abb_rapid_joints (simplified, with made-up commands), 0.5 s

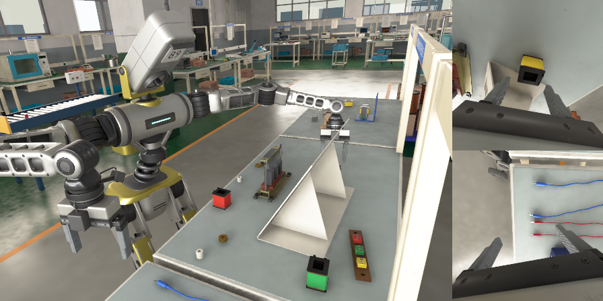R joints 130 76 -124 110 -80 92 -88, 379 -371 193, 0 0 -100, 87 50 0, 110. L joints 94 68 -111 48 121 -78 -89, 464 557 93, 14 -28 -95, 90 45 0, 70. Torso joints 387. Base. Camera 953 -552 612, -65 66 -37, 73 68 -6
T_ROB_R: MoveAbsJ [130.2,75.7,-124.1,110.5,-79.6,91.8,-88.0], v10, fine, tool0;
T_ROB_R: g_MoveTo 110.0;
T_ROB_L: MoveAbsJ [94.0,68.0,-110.5,47.5,121.3,-77.8,-89.4], v10, fine, tool0;
T_ROB_L: g_MoveTo 70.3;
Set_torso [387.3];
Set_base [0.0,0.0,0.0];

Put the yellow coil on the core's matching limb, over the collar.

T_ROB_L: MoveAbsJ [90.6,65.9,-111.3,43.9,124.2,-75.8,-92.2], v30, fine, tool0;
